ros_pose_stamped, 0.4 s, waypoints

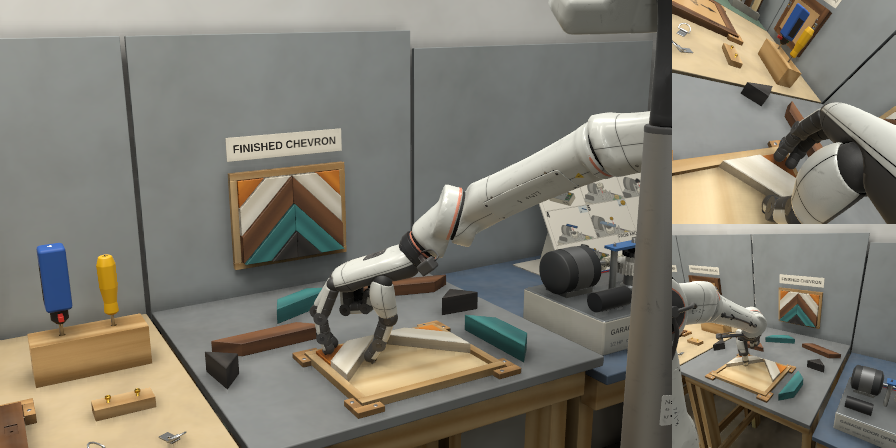R 456 390 35, 7 15 -99, 43 89 16, 50, tips 22 31 177, 34 102 178, 9 103 178, -14 58 83, -31 57 75. Base. Camera -673 541 533, 96 -11 -24, -12 -99 -3
pose: {position: {x: 0.4559, y: 0.3898, z: 0.0353}, orientation: {x: 0.222, y: 0.972, z: 0.080, w: 0.017}}
gripper: {position: 0.0505}
thumb: {thumb_x: 0.0218, thumb_y: 0.0308, thumb_z: 0.1768}
index: {index_x: 0.0338, index_y: 0.1021, index_z: 0.1785}
middle: {middle_x: 0.0092, middle_y: 0.1031, middle_z: 0.1782}
ring: {ring_x: -0.0139, ring_y: 0.0583, ring_z: 0.0830}
little: {little_x: -0.0306, little_y: 0.0569, little_z: 0.0752}
base: {forward: 0.0000, left: 0.0000, turn_left: 0.000}

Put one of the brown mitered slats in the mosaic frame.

pose: {position: {x: 0.4734, y: 0.4084, z: 0.0642}, orientation: {x: 0.284, y: 0.956, z: 0.070, w: 0.012}}
gripper: {position: 0.0512}
thumb: {thumb_x: 0.0220, thumb_y: 0.0297, thumb_z: 0.1768}
index: {index_x: 0.0338, index_y: 0.1031, index_z: 0.1785}
middle: {middle_x: 0.0092, middle_y: 0.1028, middle_z: 0.1783}
ring: {ring_x: -0.0139, ring_y: 0.0575, ring_z: 0.0911}
little: {little_x: -0.0297, little_y: 0.0556, little_z: 0.0812}
